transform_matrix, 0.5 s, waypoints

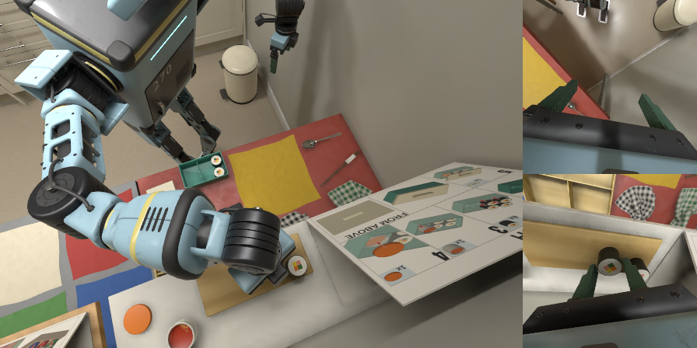R 617 -400 413, 24 -9 -97, 35 94 0, 46. L 358 267 232, 0 -1 -100, 1 100 -1, 110. Base. Camera 578 -406 964, -11 31 -94, 90 44 4
right matrix: -0.906 0.353 0.235 0.617 0.341 0.936 -0.091 -0.400 -0.252 -0.002 -0.968 0.413; gripper: 0.046
left matrix: -1.000 0.008 0.002 0.358 0.008 1.000 -0.015 0.267 -0.002 -0.015 -1.000 0.232; gripper: 0.110
base: 0.000 0.000 0.000

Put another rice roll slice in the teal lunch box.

right matrix: -0.906 0.353 0.236 0.617 0.341 0.936 -0.091 -0.400 -0.253 -0.002 -0.968 0.414; gripper: 0.037
